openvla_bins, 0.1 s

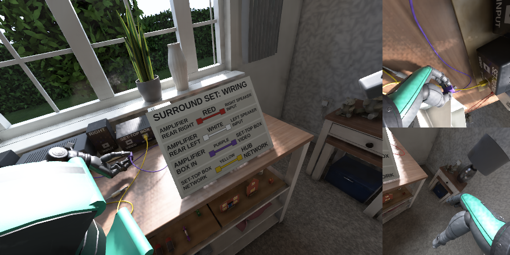R 376 68 268, 16 81 56, 70 -49 52, 96, tips 15 -12 123, 21 106 124, 4 106 125, -13 107 122, -28 104 102. L -257 119 617, 82 -34 46, -9 -87 -49, 10, tips 16 -35 124, 23 -60 125, 6 -60 124, -10 -43 56, -22 -42 51. Base. Head 46 25. Camera 464, -16 -82 -55

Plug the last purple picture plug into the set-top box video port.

128 128 128 128 128 128 255 128 128 128 128 128 128 128 128 128 128 128 128 128 128 128 127 127 131 128 128 128 0 128 128 128 128 128 128 128 128 128 128 128 128 128 128 128 128 128 128 128 128
